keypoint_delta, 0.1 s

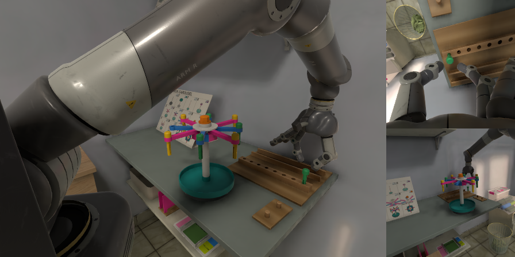R 361 324 579, -2 100 6, -39 -6 92, 31, tips 0 -29 176, 30 125 157, 0 26 178, -30 124 157. Base. Camera 444, -1 33 94, 100 4 0

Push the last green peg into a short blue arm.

R499511501502501496499500504t500500499i500501499m500500500r500500500 B500500500
